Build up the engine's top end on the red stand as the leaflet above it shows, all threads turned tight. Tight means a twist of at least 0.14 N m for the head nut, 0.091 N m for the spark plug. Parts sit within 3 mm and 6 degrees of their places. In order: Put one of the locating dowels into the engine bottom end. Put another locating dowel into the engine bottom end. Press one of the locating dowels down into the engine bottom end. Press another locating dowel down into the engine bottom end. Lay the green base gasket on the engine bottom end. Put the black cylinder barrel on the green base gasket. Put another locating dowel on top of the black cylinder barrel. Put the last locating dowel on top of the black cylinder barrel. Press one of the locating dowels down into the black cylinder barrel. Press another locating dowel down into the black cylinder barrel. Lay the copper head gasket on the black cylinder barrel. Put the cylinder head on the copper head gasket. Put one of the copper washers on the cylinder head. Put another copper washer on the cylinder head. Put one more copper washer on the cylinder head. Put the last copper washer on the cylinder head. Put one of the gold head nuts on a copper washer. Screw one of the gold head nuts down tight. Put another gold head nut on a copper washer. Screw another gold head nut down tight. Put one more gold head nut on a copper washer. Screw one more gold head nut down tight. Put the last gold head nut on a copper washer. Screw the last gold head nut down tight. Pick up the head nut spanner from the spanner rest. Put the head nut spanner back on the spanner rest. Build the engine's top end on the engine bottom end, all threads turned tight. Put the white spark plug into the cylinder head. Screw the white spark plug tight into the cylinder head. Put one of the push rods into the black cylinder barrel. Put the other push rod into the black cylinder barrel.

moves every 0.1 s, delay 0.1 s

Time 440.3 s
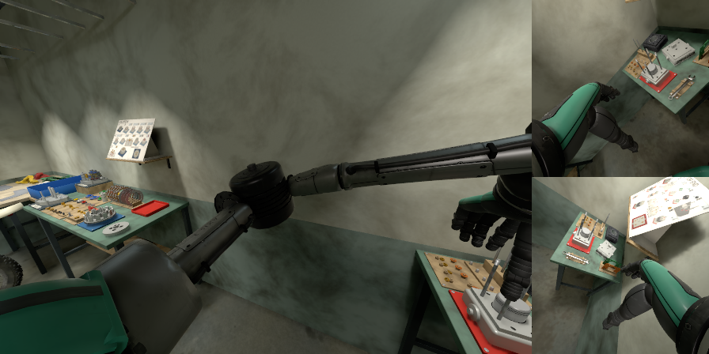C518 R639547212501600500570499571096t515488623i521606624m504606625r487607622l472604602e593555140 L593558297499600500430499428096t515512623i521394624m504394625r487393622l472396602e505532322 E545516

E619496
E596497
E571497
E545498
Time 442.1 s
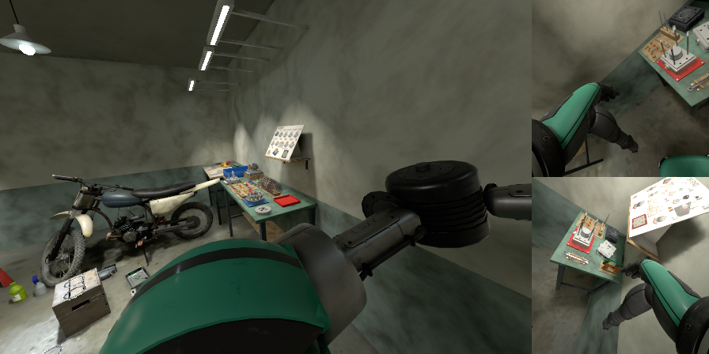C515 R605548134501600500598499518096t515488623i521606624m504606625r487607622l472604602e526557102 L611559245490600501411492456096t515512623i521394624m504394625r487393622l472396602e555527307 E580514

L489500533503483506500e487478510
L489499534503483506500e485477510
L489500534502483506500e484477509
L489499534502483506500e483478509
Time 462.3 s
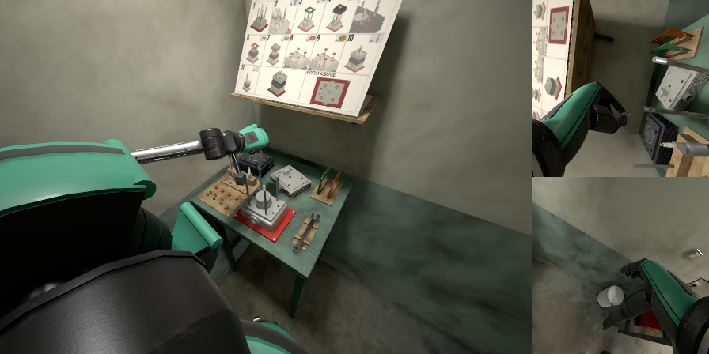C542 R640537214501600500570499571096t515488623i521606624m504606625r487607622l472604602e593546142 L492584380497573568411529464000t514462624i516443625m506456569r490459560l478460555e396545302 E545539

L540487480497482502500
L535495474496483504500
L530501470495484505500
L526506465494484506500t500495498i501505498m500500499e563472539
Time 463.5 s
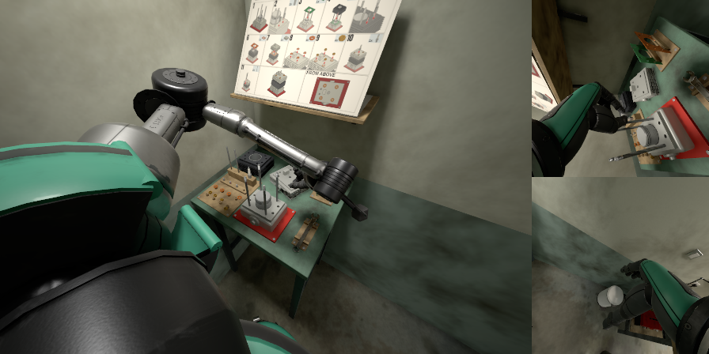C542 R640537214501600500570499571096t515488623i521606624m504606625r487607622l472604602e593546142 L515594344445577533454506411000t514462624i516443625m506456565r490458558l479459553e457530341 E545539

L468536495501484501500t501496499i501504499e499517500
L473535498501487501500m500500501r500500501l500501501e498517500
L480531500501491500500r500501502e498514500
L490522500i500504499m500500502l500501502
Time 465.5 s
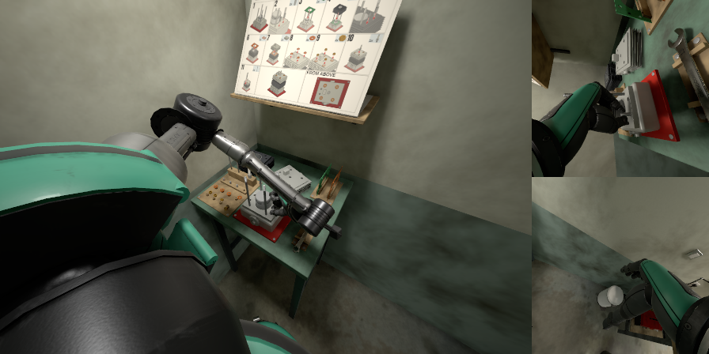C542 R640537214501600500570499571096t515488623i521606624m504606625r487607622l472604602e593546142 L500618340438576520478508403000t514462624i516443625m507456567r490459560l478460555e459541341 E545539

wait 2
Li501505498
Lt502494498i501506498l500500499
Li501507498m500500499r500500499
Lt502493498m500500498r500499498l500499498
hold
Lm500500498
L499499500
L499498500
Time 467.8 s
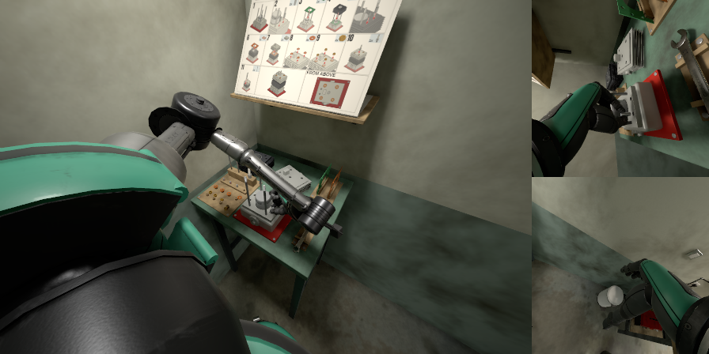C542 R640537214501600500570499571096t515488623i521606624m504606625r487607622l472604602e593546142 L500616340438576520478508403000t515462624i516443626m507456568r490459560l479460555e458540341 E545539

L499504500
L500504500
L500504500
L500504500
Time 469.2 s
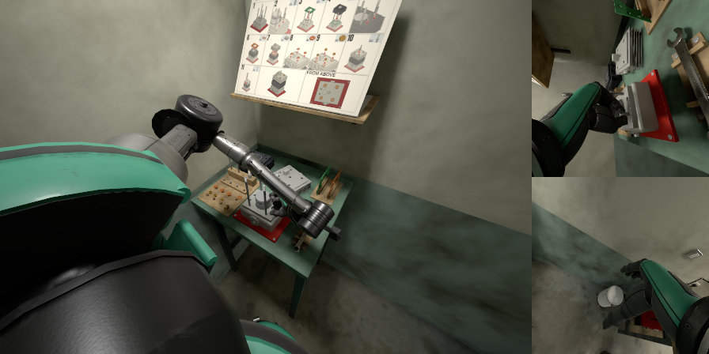C542 R640537214501600500570499571096t515488623i521606624m504606625r487607622l472604602e593546142 L500618340438575521478509403000t514461624i516443625m507456566r490458559l478459553e459542341 E545539

Lt502496499i501505498
Lt500498500i500502500
Lt500501500i500499500m500500501l500500501
Lt500501500i500499500r500500501
Lt500502500i500498500
Lt501503500i500498500
Lt500503500i499497500
Lt500504500i499498500m500500502r500500502l501500501
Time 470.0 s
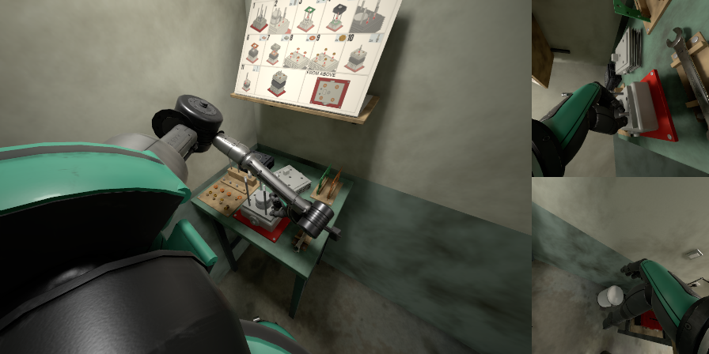C542 R640537214501600500570499571096t515488623i521606624m504606625r487607622l472604602e593546142 L500618340438576520478508403001t514464624i516440626m507455566r490458559l478459554e459542341 E545539

Lt500503500m500502504l500500502
Lt501502500m500501504
Lm500501504r500500502l500500502
L500499500
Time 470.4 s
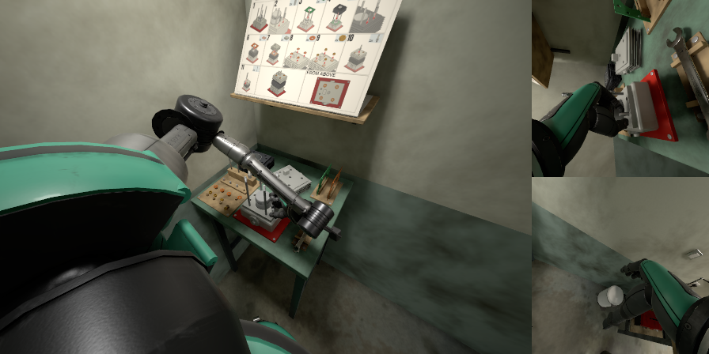C542 R640537214501600500570499571096t515488623i521606624m504606625r487607622l472604602e593546142 L500618340438576521478508403005t514468624i515438626m507457570r490458561l478459555e459542341 E545539

L500497500m499500502r500500502l501502503
L500494500m499500502r500500502l501502503
L500491500m500499502
L500489500r500501501
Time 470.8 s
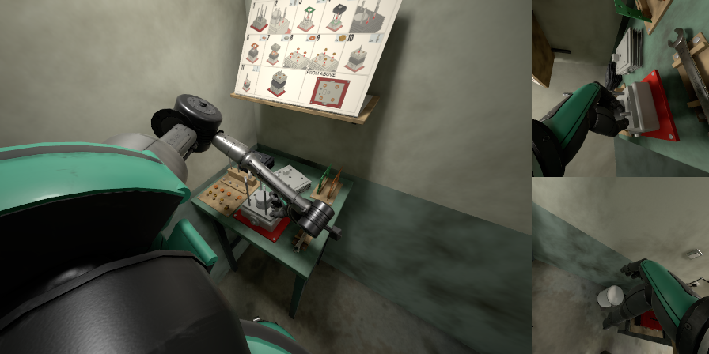C542 R640537214501600500570499571096t515488623i521606624m504606625r487607622l472604602e593546142 L500617340438576521478508403005t515468624i515438626m506457573r490458563l478461558e459541341 E545539

L499489500r500501501e499492500
L499490500
L500492500r500501501
hold
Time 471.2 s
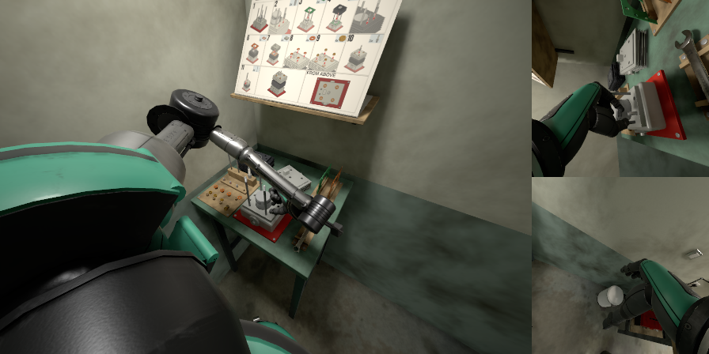C542 R640537214501600500570499571096t515488623i521606624m504606625r487607622l472604602e593546142 L500613340438576521478509403005t515468624i515438626m507456574r490459565l479461559e458539341 E545539

hold
hold
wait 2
L507500499499503499500t500503500i500498500
L515501499498506498500
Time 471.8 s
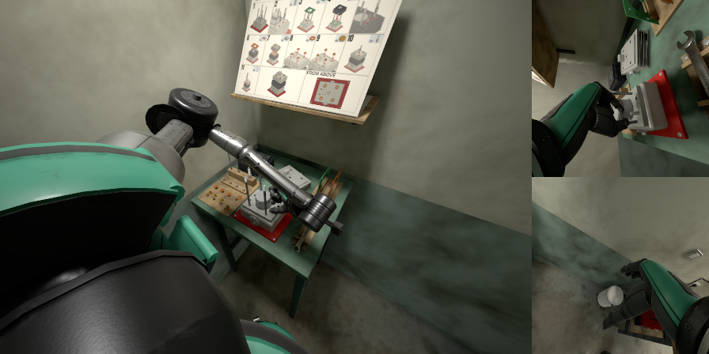C542 R640537214501600500570499571096t515488623i521606624m504606625r487607622l472604602e593546142 L500612340438576521478508403005t515468624i515438626m507456574r490460566l479461559e458538341 E545539

L524501499496511497500
L530501499495514497500
L532498501495516497500e506491501
L529495505495517497500e501489500
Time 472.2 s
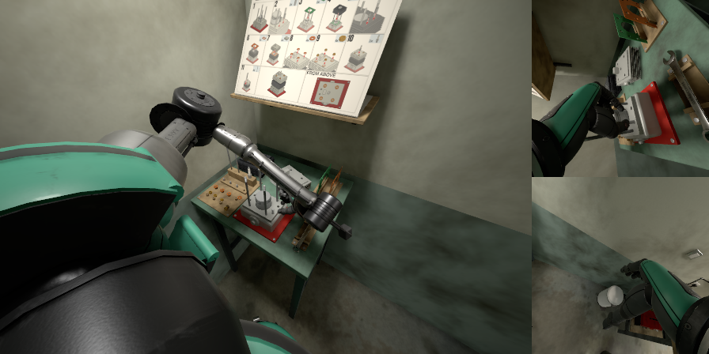C542 R640537214501600500570499571096t515488623i521606624m504606625r487607622l472604602e593546142 L509613340443579525465505406009t515471624i515437626m507456574r490460566l479461559e461538341 E545539

L524490510497518497500e492488500
L519486514498518497500e483487500
L511480519500518498500
L504475524502517498500
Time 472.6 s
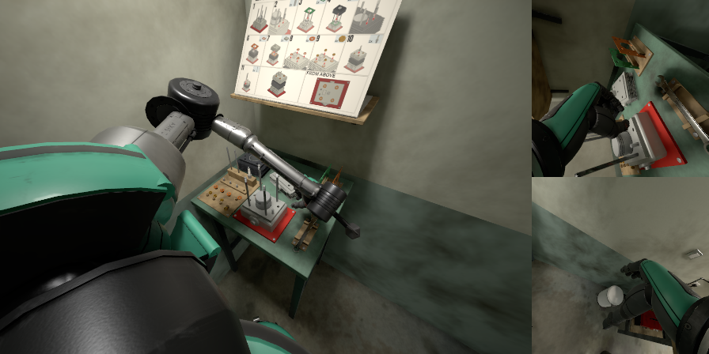C542 R640537214501600500570499571096t515488623i521606624m504606625r487607622l472604602e593546142 L520610344453582533444501417009t515471624i515436626m507456574r490460566l479461559e459533341 E545539

L496471528505516499500
L489468531506515500500e448500490
L483469533507514500500e444506485
L478473534507514500500
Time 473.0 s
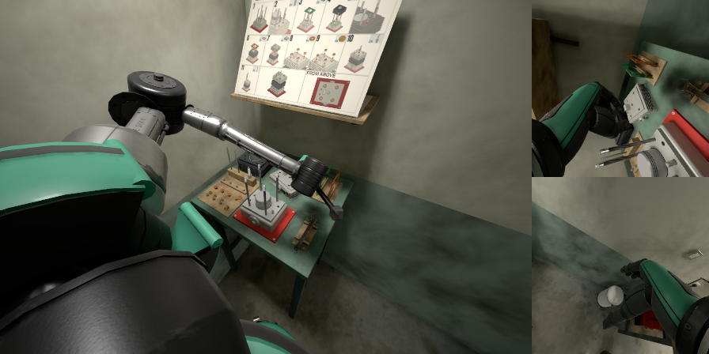C542 R640537214501600500570499571096t515488623i521606624m504606625r487607622l472604602e593546142 L520598355463580547426506433009t515471624i515436626m507456574r490460566l479461559e442530339 E545539

L475478532508515500500
L471485530507515500500
L468492528507515499500
L464497527506515499500
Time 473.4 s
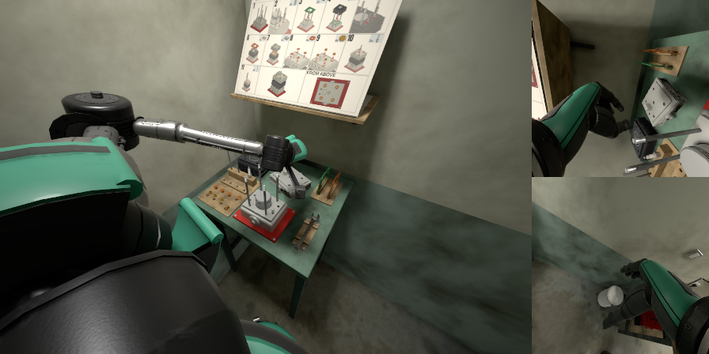C542 R640537214501600500570499571096t515488623i521606624m504606625r487607622l472604602e593546142 L511589369475575561414511450009t515471624i515436626m507456574r490460566l479461559e419535328 E545539

L460504524506516499500
L458509522506516499500
L457515520505517499500e471511454
L457521518504517500500e479497465
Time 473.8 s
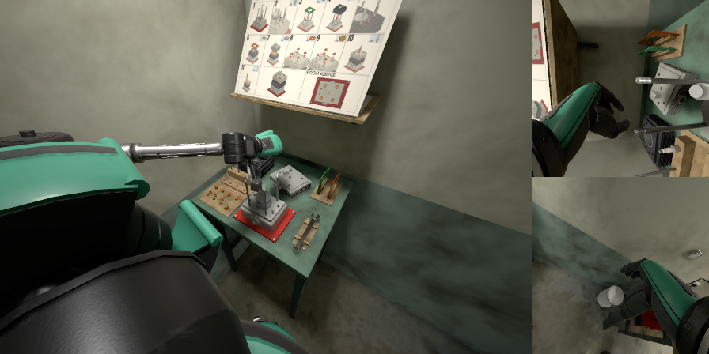C542 R640537214501600500570499571096t515488623i521606624m504606625r487607622l472604602e593546142 L496590379490570571405516471009t515471624i515436626m507456574r490460566l479461559e400543309 E545539

Re500499500 L458525514503517501500e487482478
L460529511502517502500
L463532509502518503500
L466537506501518504500
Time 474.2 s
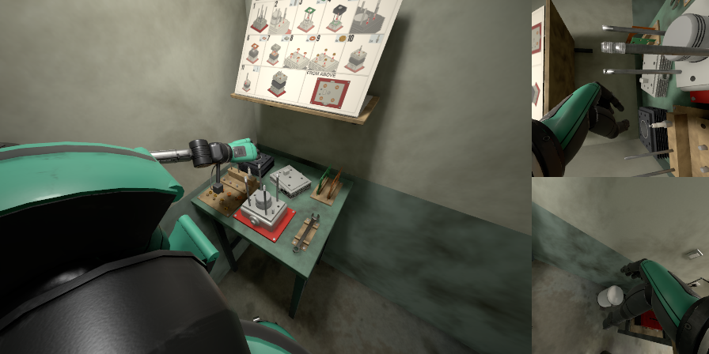C542 R640537214501600500570499571096t515488623i521606624m504606625r487607622l472604602e593546142 L479600386507567574401515495009t515471624i515436626m507456574r490460566l479461559e394538299 E545539

L469541502499518505500
L471543500498517506500
L477542498498514506500
L483539497499511505500
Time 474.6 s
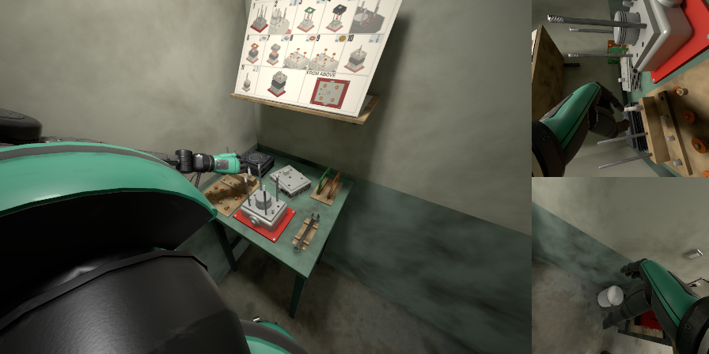C542 R640537214501600500570499571096t515488623i521606624m504606625r487607622l472604602e593546142 L466616387521568571402509520009t515471624i515436626m507456574r490460566l479461559e398529307 E545539

L491530498
L496519499500502501500
L500509500
hold
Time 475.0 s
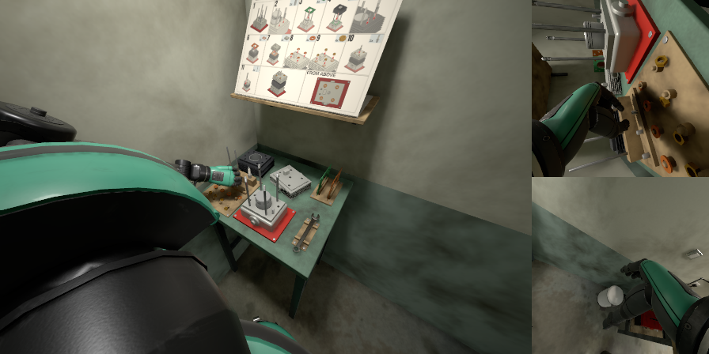C542 R640537214501600500570499571096t515488623i521606624m504606625r487607622l472604602e593546141 L461628386525569568405505530009t515471624i515436626m507456574r490460566l479461559e402533312 E545539

hold
hold
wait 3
L500502499
L500504499
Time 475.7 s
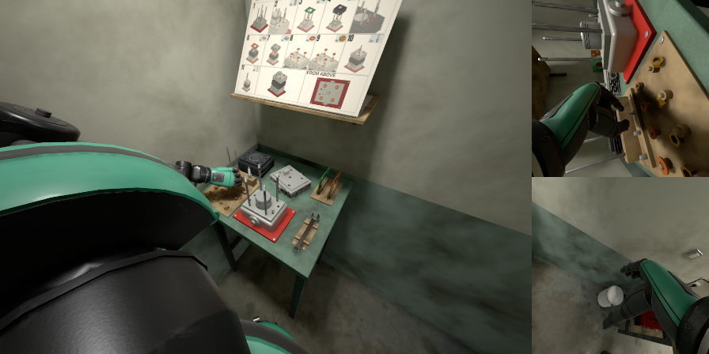C542 R640537214501600500570499571096t515488623i521606624m504606625r487607622l472604602e593546142 L462629386525569568405505530009t515471624i515436626m507456574r490460566l479461559e403533313 E545539

L500507499499500501500
L499509500
L499509500
L500507499500501500500
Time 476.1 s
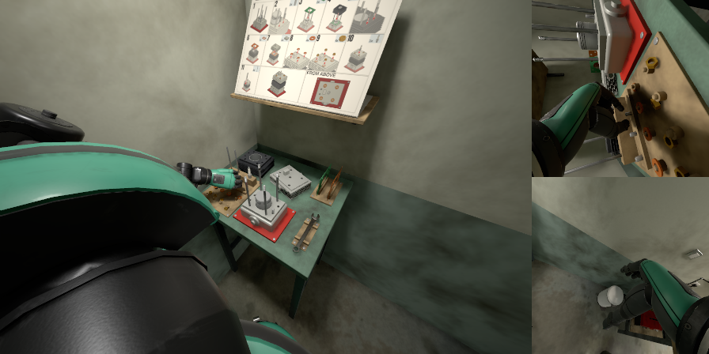C542 R640537214501600500570499571096t515488623i521606624m504606625r487607622l472604602e593546142 L461632386524570567405504530009t515471624i515436626m507456574r490460566l479461559e403534314 E545539

hold
hold
hold
Lt500495500i500505500
hold
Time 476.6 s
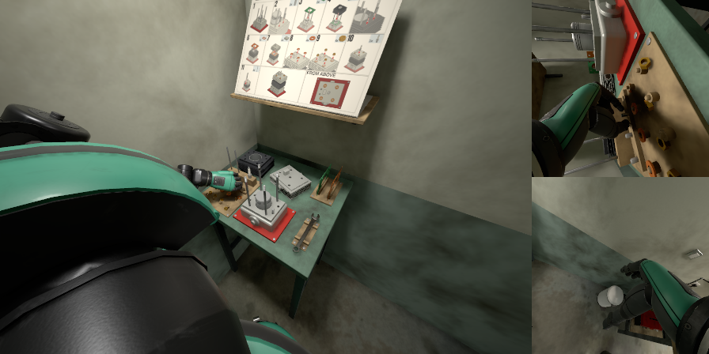C542 R640537214501600500570499571096t515488623i521606624m504606625r487607622l472604602e593546142 L461634386525570567405504531009t515471624i515436626m507456574r490460566l479461559e404535315 E545539

Lt500495500i500506500
Lt501496500i501506500
Lt501496500i501506500
Lt500496500i501506499
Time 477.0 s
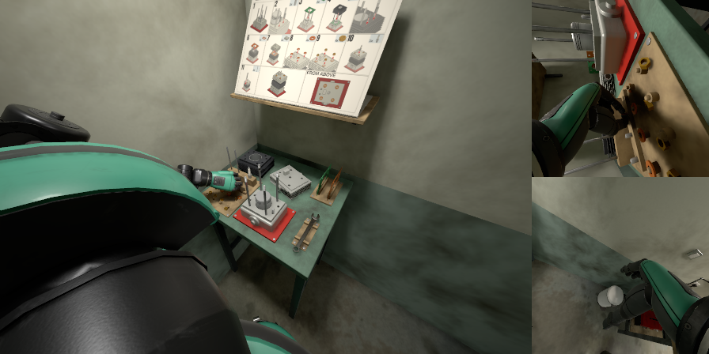C542 R640537214501600500570499571096t515488623i521606624m504606625r487607622l472604602e593546142 L461634386525570567405504531001t515465624i516443626m507456574r490460566l479461559e404535315 E545539

Lt500498499i500504498
Lt501494498i501508497m500500498r500500499l500500499
L500499501t501492497m500500497r500500497l501500497
L500498501m500500497
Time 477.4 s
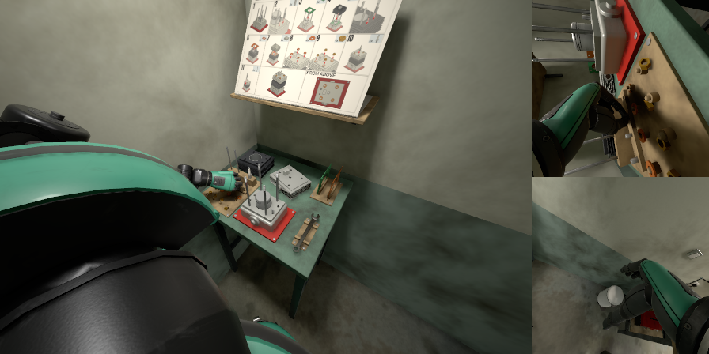C542 R640537214501600500570499571096t515488623i521606624m504606625r487607622l472604602e593546142 L461634386525570567405504531000t515464624i516445626m507456574r490460565l478461559e404535315 E545539

L499494500m500500497r500500497l501499497
L499490500t501494498i502508497m500500497r500500497
L500487500m500500497l500500498
L500486500i501508497m500500497r500500497l500500498
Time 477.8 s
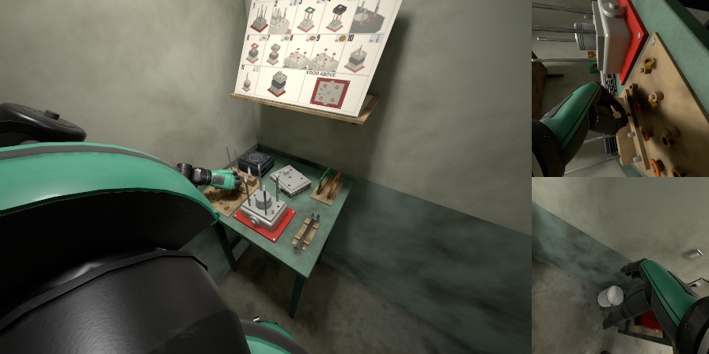C542 R640537214501600500570499571096t515488623i521606624m504606625r487607622l472604602e593546141 L461632386525570567405504531000t515464624i516445626m507456569r490460561l479460555e403534314 E545539

L500486500
L500489500t501493498m500500497r500499498l500499498
L501493500
hold
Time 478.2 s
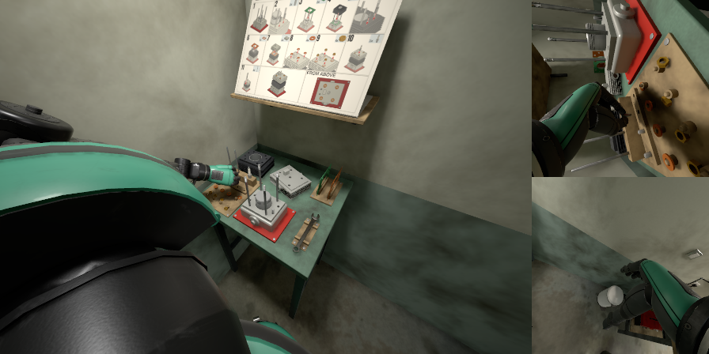C542 R640537214501600500570499571096t515488623i521606624m504606625r487607622l472604602e593546142 L461626386525570567405504531000t515464624i516446625m507456566r490460559l478460553e402531312 E545539

Li501507498r500499499l500499499
hold
hold
hold
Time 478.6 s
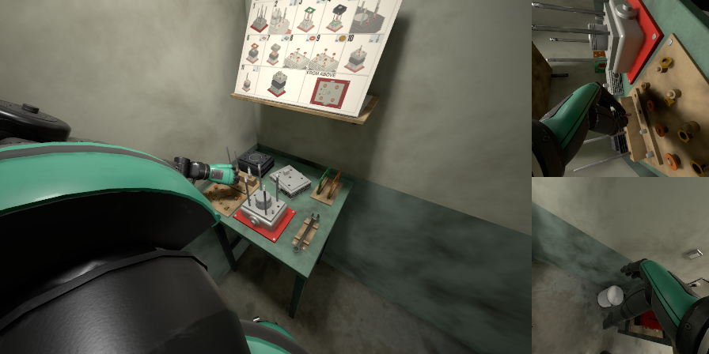C542 R640537214501600500570499571096t515488623i521606624m504606625r487607622l472604602e593546142 L461626386525570567405504531000t515464624i516446626m507456565r490458557l478459552e401531311 E545539

L503493500500497499500
L506484500501494498500
L512472500501489497500
L516465500501486496500
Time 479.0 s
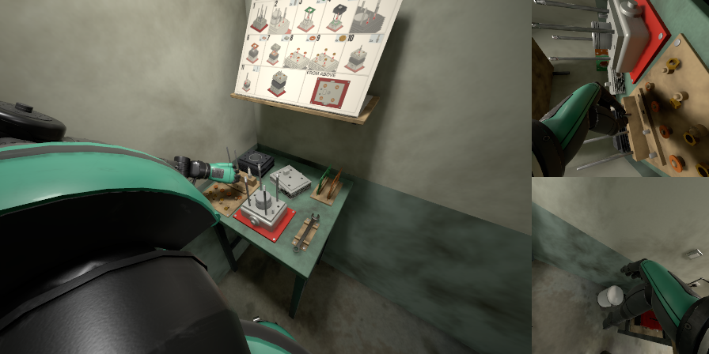C542 R640537214501600500570499571096t515488623i521606624m504606625r487607622l472604602e593546141 L463623386523569568404505527000t515464624i516446626m507456565r490458557l478459552e400530310 E545539

L521461499501484496500
L524461498501484496500
L527463497500483496500
L530466496499483497500
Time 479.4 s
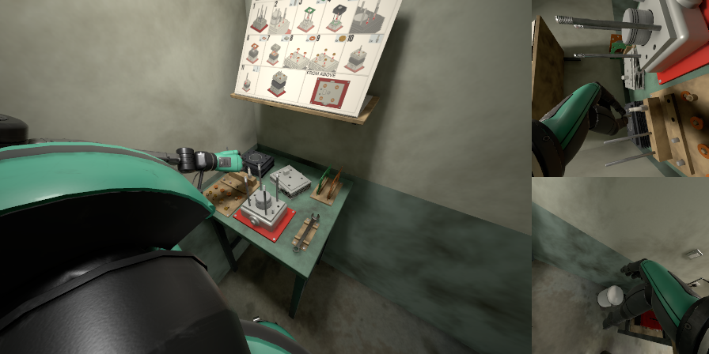C542 R640537214501600500570499571096t515488623i521606624m504606625r487607622l472604602e593546142 L470608386511567573401510506000t515464624i516446626m507456565r490458557l478459552e395529302 E545539

Re500499500 L535468495498483498500e499538496
L538470494498483499500e508528512
L541474493498483500500e518516529
L543479492497483501500
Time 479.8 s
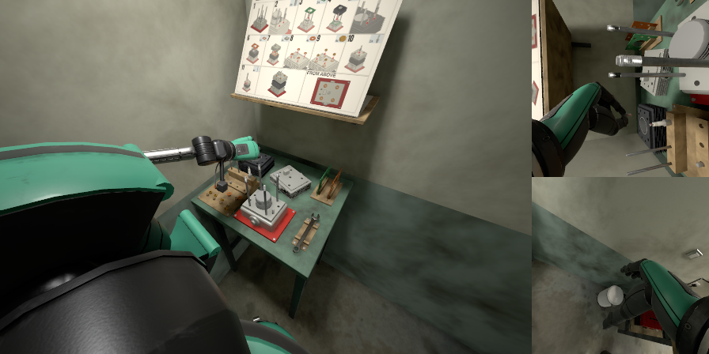C542 R640537214501600500570499571096t515488623i521606624m504606625r487607622l472604602e593546142 L483595384495569572402513482000t515464624i516446626m507456565r490458557l478459552e395543300 E545539

L543483490496484502500
L541487487496484502500
L537493483496484503500
L533497480496484503500
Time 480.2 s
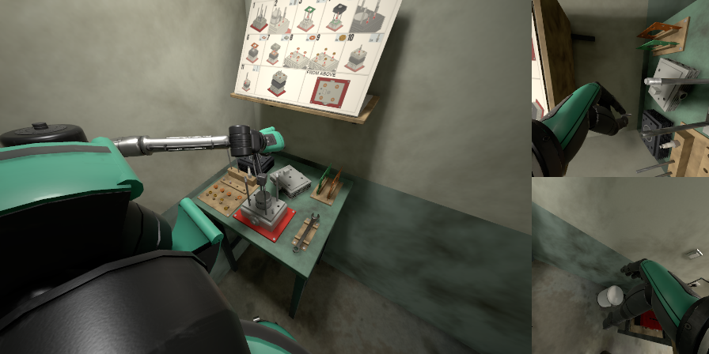C542 R640537214501600500570499571096t515488623i521606624m504606625r487607622l472604602e593545141 L500588379478572566409509459000t515464624i516446626m507456565r490458557l478459552e407540318 E545539

L530502475496484503500
L527507470496483503500e558478533
L523513465496483503500e560480527
L517516463496483504500
